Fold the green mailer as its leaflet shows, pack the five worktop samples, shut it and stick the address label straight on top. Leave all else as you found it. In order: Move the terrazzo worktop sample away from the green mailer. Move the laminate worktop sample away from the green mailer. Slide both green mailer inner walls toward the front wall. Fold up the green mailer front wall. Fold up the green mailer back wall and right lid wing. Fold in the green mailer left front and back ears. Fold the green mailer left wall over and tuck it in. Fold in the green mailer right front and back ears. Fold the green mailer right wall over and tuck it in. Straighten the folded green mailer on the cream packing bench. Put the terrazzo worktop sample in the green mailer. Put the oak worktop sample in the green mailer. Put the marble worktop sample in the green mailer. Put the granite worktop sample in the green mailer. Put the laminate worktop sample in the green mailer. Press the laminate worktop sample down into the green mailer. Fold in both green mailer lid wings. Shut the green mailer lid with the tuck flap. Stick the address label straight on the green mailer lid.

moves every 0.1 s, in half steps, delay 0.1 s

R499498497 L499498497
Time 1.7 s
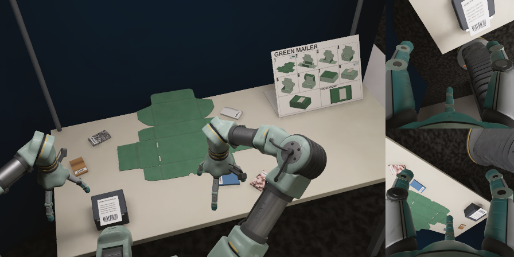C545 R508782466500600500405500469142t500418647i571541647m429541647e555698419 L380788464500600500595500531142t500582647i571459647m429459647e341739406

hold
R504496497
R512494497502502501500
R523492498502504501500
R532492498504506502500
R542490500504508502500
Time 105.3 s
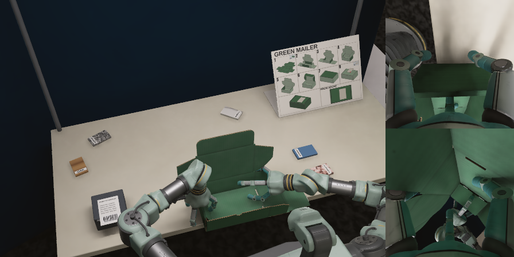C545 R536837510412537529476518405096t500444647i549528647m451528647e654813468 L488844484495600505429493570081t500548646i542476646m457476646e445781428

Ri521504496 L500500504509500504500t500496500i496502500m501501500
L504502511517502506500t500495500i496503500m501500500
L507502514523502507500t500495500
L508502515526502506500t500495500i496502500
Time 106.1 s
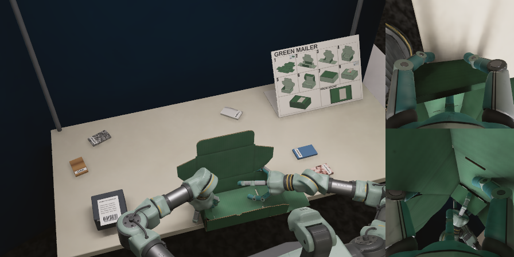C545 R536837510412537529476518405096t500444647i549528647m451528647e654813468 L490845489488595529431471567068t500537646i534480646m457475646e444783426

L506504512522502506500t500495500i496502500
L502502510518502504500t500495500i496502500
L499502506516500503500t500495500i496502500
L497502505514500502500t500495500i496502500
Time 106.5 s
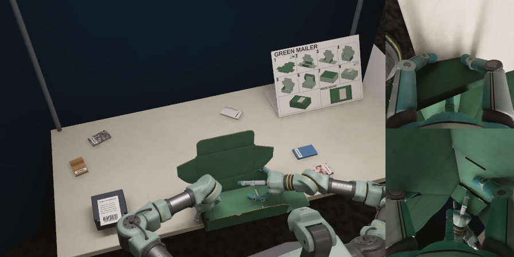C545 R536837510412537529476518405096t500444647i549528647m451528647e654813468 L491845491486591539432463564062t500532646i530482646m457475646e443785426

Rt500501499 L498504504514500504500t500495500i496502500
L496504503514500504500t500495500i496502500
L496504503512500503500t500495500i497502500
L496504503510500502500t500495500i497502500e500500500
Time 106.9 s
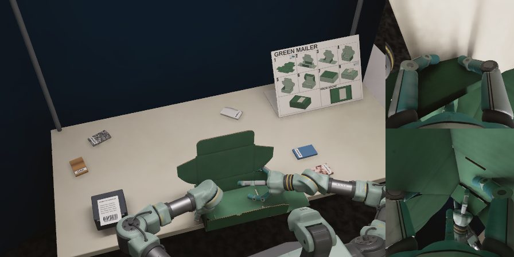C545 R536837510412537529476518405096t500444646i549528647m451528647e654813468 L490846492485588546433457561054t500526646i526485646m457475646e442787425

L497504501510500502500t500495500i497502500
L497504501510500502500t500496500i497502500e498494499
Rt500500501 L498506499510500502500t500496500i497502500
Ri521505495 L497504501510500502500t500496500i497502500
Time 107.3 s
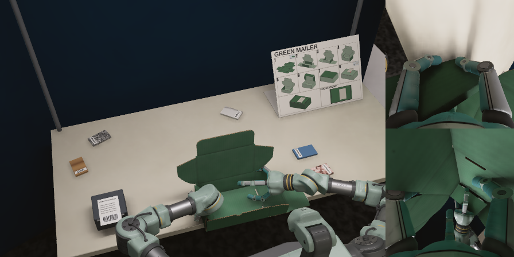C545 R536837510412537529476518405097t500444646i549528647m451528647e654813468 L490847493483584551434452558047t500520646i522487646m457475646e442786425

L500504500t500496500i497502500
Lt500495500i497502501
Lt500495500i497501501
Lt500495500i497501501
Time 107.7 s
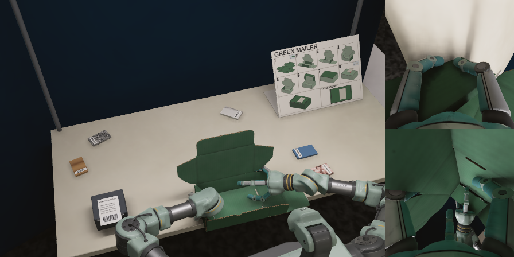C545 R536837510412537529476518405097t500443647i549528647m451528647e654813468 L490848493483583553434450557042t500516647i518490646m457475646e442787424

Rt500502500 L501500498t500494499i496502500
Lt500493499i496502500
Lt500493499i495503500
Lt500492499i496502500
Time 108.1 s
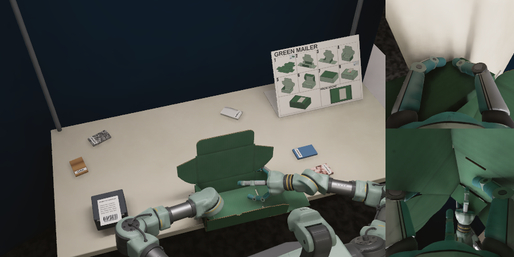C545 R536837510412537529475517405097t500444647i549528647m451528647e654813468 L489848493483583553434450557037t500514648i514492647m457475646e442787424

Lt500492499i495503500
Ri521505496 Lt500491498i499500499
Lt500487492i487507492m514509498
L504500497500502500500t500477485i476513482m528517493
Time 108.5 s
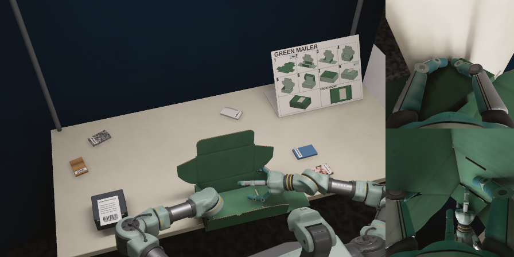C545 R536837510412537529475517405097t500444647i549528647m451528647e654813468 L489848493482583553434450556031t500510649i511494646m459476646e442787424

Lt500471479i469517474m537522486
Lt500475482i474514479m528516489
Lt500472482i473515478m517510493
Li472516478m509505497
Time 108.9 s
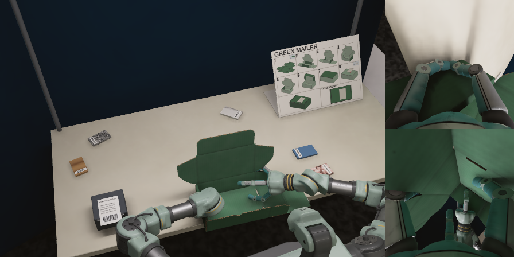C545 R537837510412537530475517405097t500444647i549529647m451528647e655813468 L489848493481583552434449556003t500505646i505497643m485491640e442787425

Ri521503496 Lt500472482
L507500499t500471481i471517476m511507495
Lt500470480i470518475m511507494
Li470518474m512508493
Lt500469479i469519473
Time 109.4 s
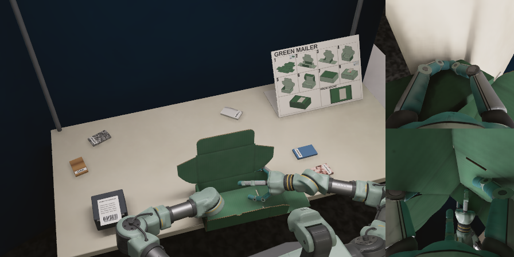C545 R537837510412537529475517405097t500444647i549529647m451528647e655813468 L489848493481583553434450556002t500504647i505496645m485491641e442787425

Lm513508493
Li468519472
Ri520502496 Lm513509492
Rt500502500 Lm514509492
Li468520471
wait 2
L507504499503504499500t500483490i482511488m507505496
Ri520502497 L507508499505504498500t500499500i499500500m501500500
L507510499507504499500t500501500i501499500m499499500e497508496
Ri520501497 L504514500507504499500t500502499i502498499m498498500e499506497
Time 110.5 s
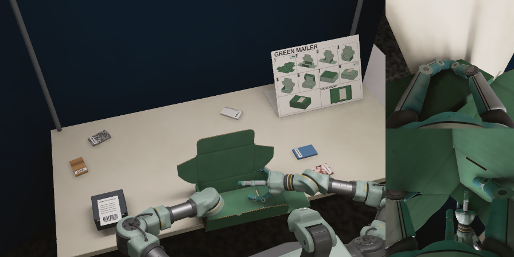C545 R537837510412537529475517405097t500444646i549529647m451528647e655813468 L489848493481582554435449556004t500506649i506497646m485491641e442787425

L504516502506504501500i500498499e503494504
L504518502508502502500m499499500e506490507
L504520502i499497500e504486506
L502522501511504501500e507480508
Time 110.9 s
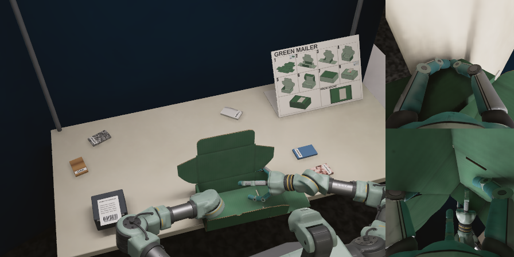C545 R537837510412537530475517405097t500444646i549528647m451528647e654813468 L489848493481581555435448555009t500508648i508497645m482489642e443783426

L502524501511504501500e507478508
L502528501512504503500t500498500i498496501e512478512
Rt500501501 Le509494509
hold
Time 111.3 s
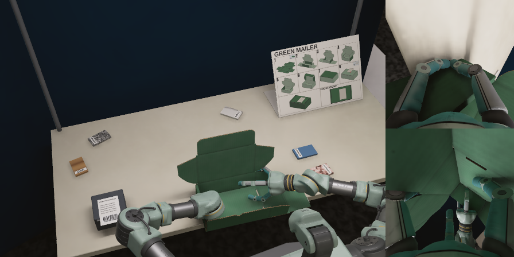C545 R537837510412537530475518405097t500444646i549528647m451528647e654813468 L489848493481581556435447554009t500508648i508497646m482489642e444776427

Li497495500
Rt500502500 Lt500497499
Lt500497498
Li497495500m500501500
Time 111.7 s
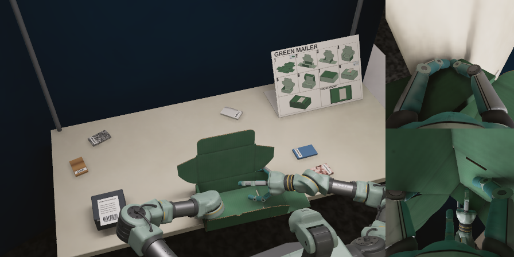C545 R537837510412537530475517405097t500443647i549528647m451528647e654813468 L489848493481581555435447555010t500509648i508496646m482489642e444775427

Rt500502500i519501496 Lt500500498i499493500m498499500
hold
Rt500502500 Li499492500m498499500
Li499492500m501500500
Lm503501500
Ri519500497 Lm505503500
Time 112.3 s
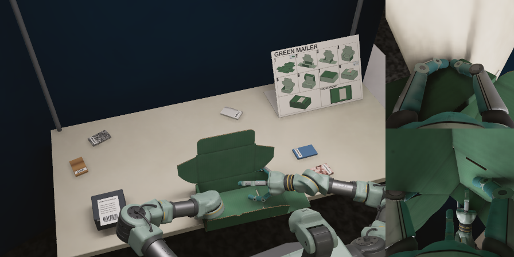C545 R537837510412537530475517405097t500444647i549529647m451528647e654813468 L490848493481581555435448555013t500510647i510493646m482489642e444775427

L499528502t500499500m505503500
Li497494500m505503499
Rt500503501 Li496494500m505503499
Lm506504498
Rt500503500 Lm506504498
Lm507504497
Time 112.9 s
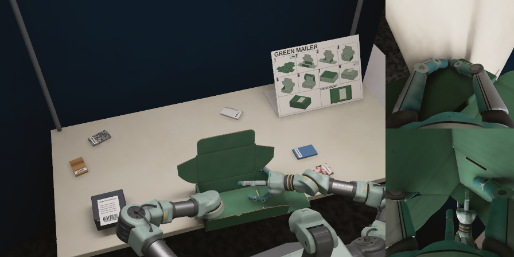C545 R537837510412537530475517405097t500444647i549529647m451528647e654813468 L490848493482581555435448555011t500510648i511493646m484490643e444775427

L499526502t500505499i500492499m503502498
L499518502508502502500t500516498i510487500m491495502
L500508500504502500500t500524497i521481499m478488503
L498500499500500500500t500537496i530476498m466482503
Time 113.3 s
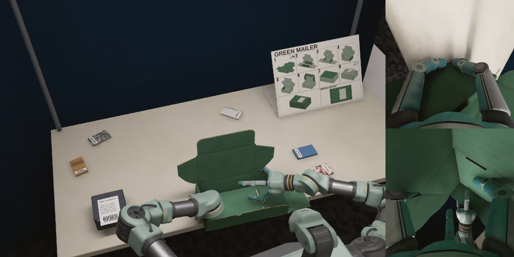C545 R537837510412537530475517405096t500445646i549528647m451528647e654813468 L490848494483582555435449556029t500524646i516490644m478487644e444775427

L499488497494500499500t500528499i537473498m471484502
Rt500501500i519499497 L499472493482498496500t500515501i538474498m478487500
L502458487470498493500t500503502i535477498m486491499
Ri518499497 L502446486462498491500t500499502i527482498
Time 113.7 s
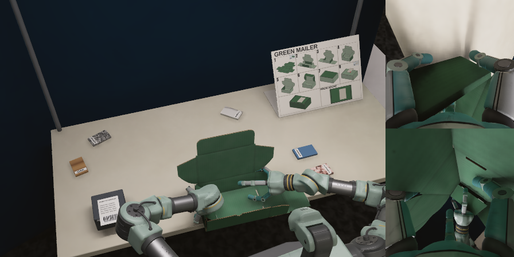C545 R537837510412537529475517405096t500444646i549528647m451528647e654813468 L490843492485588544433458561103t500549646i554464642m445468646e445771427

L506438487459498489500t500499501i512493500
L508438488459498487500i490510505m500500501e523448511
L507446486458498487500i482515506m505503501
L506450487458500487500i483514504m508504501
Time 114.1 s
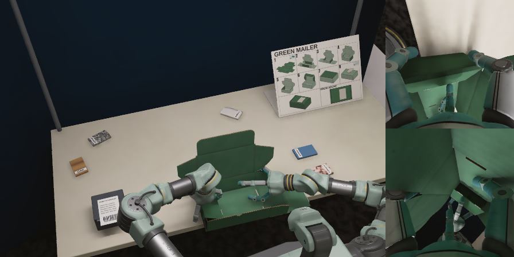C545 R537837510412537529475517405096t500444646i549528647m451528647e654813468 L491834490490597521430479568098t500549647i549470646m444468646e448762429

Rt500501501 L508454488457500488500i490508502m507504501
L517458492461500488500
Rt500501501 L529468496467498491500m502501500
Rt500501500 L536484499478498494500i498501500m502501500
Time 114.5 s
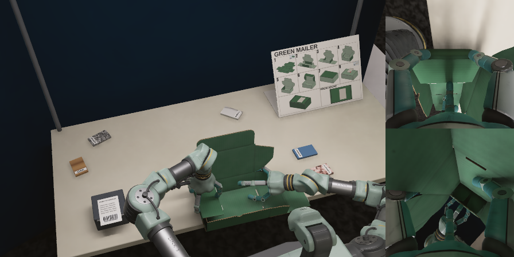C545 R537837510412537529475517405097t500443647i549528647m451528647e654813468 L494828488496600500429497571089t500549647i544476647m450471647e454757432

L534504503m503502500
L521520501496500498500
L510530498m505503500
L500538496
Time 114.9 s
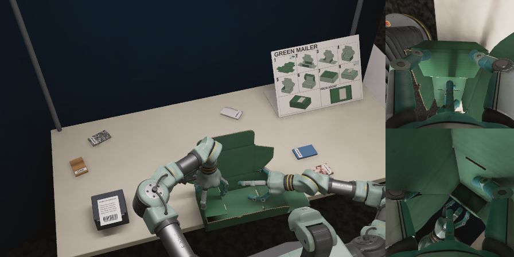C545 R537837510412537529475517405097t500443647i549527647m451528647e654813468 L499828489497600497429500570086t500550646i542476646m453473647e458757435

L498546495m504502500
L496548494t500496500i495502500m504502500
Ri518501497 Lt500488500i485508499m514508499
Rt500502500 Lt500481498i477513497m522512496
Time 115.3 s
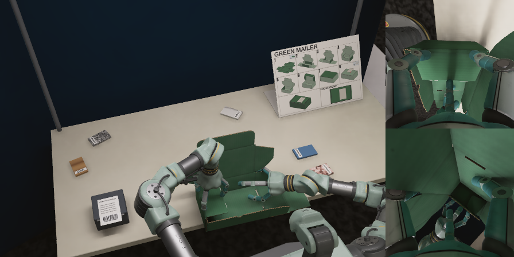C545 R537837510412536529475517405097t500443647i549527647m451528647e654813468 L499828489495600498429498570082t500550645i543476645m458476646e459758436

Ri517502497 Lt500483499i480511498m517510497
Lt500488500i486508500m506503499
Lt500493500i497502501m495498501
Ri517502497 Lt500491501i500501502m494497502
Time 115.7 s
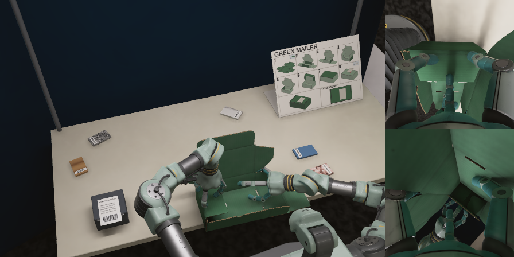C545 R537837510412537529475517405096t500444647i549527647m451528647e654813468 L498829490494600499429496570059t500546645i529483643m472484644e459758436

Ri517503497 Lt500492501i502499503m493496502
Lt500493502i503498503m494496502
Li504498503m494496501
Lt500494501i505497503m495497501
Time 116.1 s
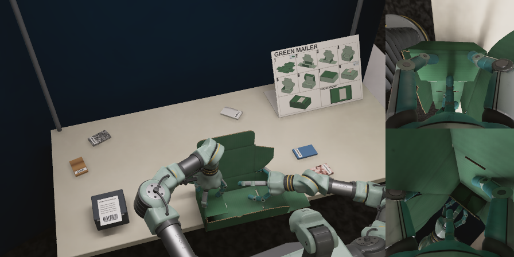C545 R537837510412537529475517405096t500444647i549527647m451528647e654813468 L498828490494600500429496570063t500546646i529484644m467481646e459758436

Ri517503497 L500534491m495498501
L500510491t500495501
L495488487494498488500i506496503m497498500
Ri517503497 L487470472506486478500
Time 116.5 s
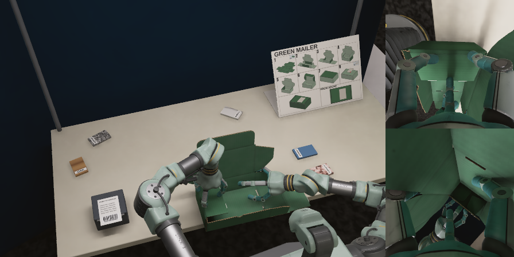C545 R537837510412537529475517405096t500444647i548528647m451528647e654813468 L498828489495600498429498570068t500547646i531483645m462479647e459757435

Rt500502500 L473460454520474467500t500501500i510494501m497498500
L462460440529462458500t500505500i509495500m496498500
L457472433533458454500
Rt500501500 L457480433530456450500
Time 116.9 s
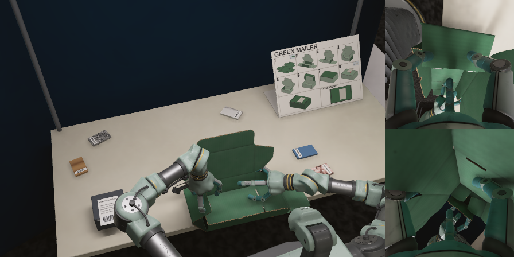C545 R537837510412537529476518405096t500444647i548529647m451528647e654812468 L494822481515598513417505556078t500548647i541477646m459476646e439761420

L457484433529458447500
Rt500500499 L458490434527458444500
L459504436525462443500
L466534442524466445500
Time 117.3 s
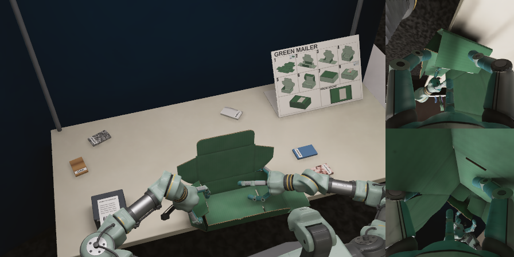C545 R537837510412537529476518405096t500444646i548528647m451528647e655812468 L487820471539585536410526536080t500548647i542476646m458476646e421775395

Ri518501496 L470556451522472449500
L479568459519478456500
Rt500501501 L486560469514484465500
Ri518502497 L492538483508490479500
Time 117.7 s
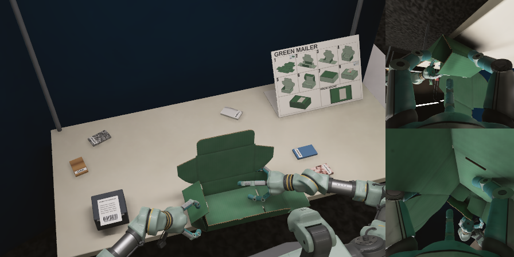C545 R536837510412537529476518405097t500443646i549528646m451528647e654812468 L483830464553567551416546527080t500548647i542476646m458476646e416789374

L497518492
hold
hold
hold
